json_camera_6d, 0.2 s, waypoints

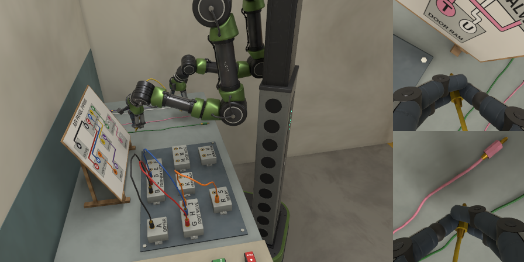R -90 -133 1573, 5 88 48, 90 17 -41, 0, tips 0 -9 144, 12 0 143, -12 15 147. L -270 -30 1332, -13 70 70, -60 -62 51, 0, tips 0 9 145, 12 1 143, -12 -14 147. Base. Camera 822, -6 -84 -54
{"right": {"position": [-0.090, -0.133, 1.573], "rotation": [0.439, -0.451, 0.777, 0.897, 0.174, -0.405], "gripper": 0.000, "thumb": [0.000, -0.009, 0.144], "index": [0.012, 0.000, 0.143], "middle": [-0.012, 0.015, 0.147]}, "left": {"position": [-0.270, -0.030, 1.332], "rotation": [-0.791, 0.355, -0.499, -0.599, -0.616, 0.511], "gripper": 0.000, "thumb": [0.000, 0.009, 0.145], "index": [0.012, 0.001, 0.143], "middle": [-0.012, -0.014, 0.147]}, "base": [0.000, 0.000, 0.000]}

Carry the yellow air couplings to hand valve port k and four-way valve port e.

{"right": {"position": [-0.090, -0.134, 1.573], "rotation": [0.439, -0.450, 0.778, 0.897, 0.174, -0.406], "gripper": 0.000, "thumb": [0.000, -0.002, 0.141], "index": [0.012, 0.000, 0.142], "middle": [-0.012, 0.000, 0.141]}, "left": {"position": [-0.270, -0.031, 1.332], "rotation": [-0.791, 0.354, -0.499, -0.599, -0.616, 0.512], "gripper": 0.000, "thumb": [0.000, 0.002, 0.142], "index": [0.012, 0.001, 0.143], "middle": [-0.012, 0.001, 0.140]}, "base": [0.001, -0.016, 0.117]}
